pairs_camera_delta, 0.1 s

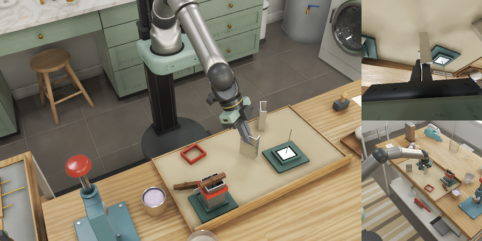R 211 56 1077, 43 82 37, 60 -57 56, 2. Base. Camera 898, -6 -73 -68

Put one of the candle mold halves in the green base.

position x=+0 y=+2 z=+2 rotation rx=+0.0 ry=-0.2 rz=-0.2 grip=-2 | base forward=+0 left=+0 turn_left=+0.0
